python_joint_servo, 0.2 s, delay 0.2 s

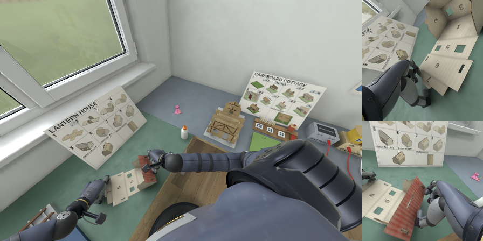R joints 12 32 -57 121 -2 -65 81, 404 -28 62, 5 42 -91, 100 -9 2, 29, tips 16 16 107, 16 78 107, 6 44 74, -10 40 66, -21 39 60. L joints 65 58 -123 111 -22 -34 92, 430 216 1, 21 2 -98, -80 58 -16, 29, tips 16 -17 107, 16 -77 107, 6 -43 75, -10 -40 66, -22 -39 60. Torso joints 722. Base. Camera 117 -40 691, 56 -34 -75, -52 -86 0
right.servo_j([0.206, 0.553, -0.992, 2.111, -0.039, -1.138, 1.413])
right.gripper.move(0.029)
right.move_thumb(0.016, 0.016, 0.107)
right.move_index(0.016, 0.078, 0.107)
right.move_middle(0.006, 0.044, 0.074)
right.move_ring(-0.010, 0.040, 0.066)
right.move_little(-0.021, 0.039, 0.060)
left.servo_j([1.139, 1.009, -2.155, 1.941, -0.387, -0.597, 1.608])
left.gripper.move(0.029)
left.move_thumb(0.016, -0.017, 0.107)
left.move_index(0.016, -0.077, 0.107)
left.move_middle(0.006, -0.043, 0.075)
left.move_ring(-0.010, -0.040, 0.066)
left.move_little(-0.022, -0.039, 0.060)
torso.move(0.722)
base.move(0.000, 0.000, 0.000)

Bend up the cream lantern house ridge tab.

right.servo_j([0.207, 0.549, -0.993, 2.106, -0.039, -1.138, 1.412])
right.move_index(0.016, 0.077, 0.108)
right.move_middle(0.006, 0.044, 0.075)
right.move_ring(-0.009, 0.040, 0.066)
right.move_little(-0.021, 0.040, 0.060)
left.servo_j([1.135, 0.931, -2.155, 1.976, -0.204, -0.832, 1.622])
left.move_thumb(0.016, -0.016, 0.106)
left.move_index(0.016, -0.077, 0.108)
left.move_ring(-0.010, -0.040, 0.067)
left.move_little(-0.021, -0.040, 0.060)
base.move(0.000, 0.000, -0.001)
